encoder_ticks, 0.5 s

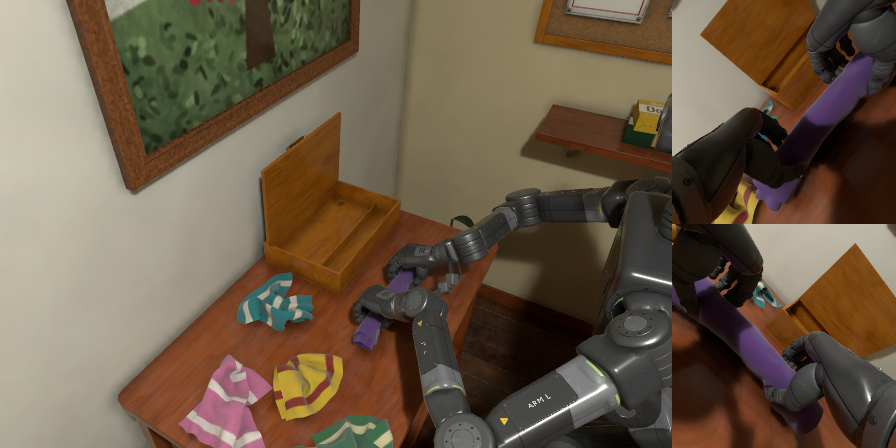R joints 59 22 -73 107 11 -81 64, 523 -13 52, 27 -3 -96, 95 19 26, 38, tips 18 17 125, 21 71 126, 3 67 127, -13 62 121, -28 62 109. L joints 59 46 -69 111 26 -56 48, 539 139 53, 27 -2 -96, -89 38 -26, 35, tips 21 -13 125, 21 -65 126, 5 -60 128, -13 -55 123, -28 -53 109. Torso joints 262. Camera 237 894 982, 37 -69 -62, -88 -47 0
2723,2304,1213,3267,2171,1123,2774,38,18,17,125,21,71,126,3,67,127,-13,62,121,-28,62,109,2719,2576,1257,3315,2347,1407,2590,35,21,-13,125,21,-65,126,5,-60,128,-13,-55,123,-28,-53,109,262

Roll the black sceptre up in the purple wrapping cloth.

2781,2299,1257,3275,2285,1080,2732,21,18,52,115,21,54,122,4,52,122,-12,60,121,-28,60,109,2787,2573,1278,3325,2461,1338,2550,20,18,-51,115,20,-43,119,5,-44,121,-12,-49,120,-28,-52,109,262
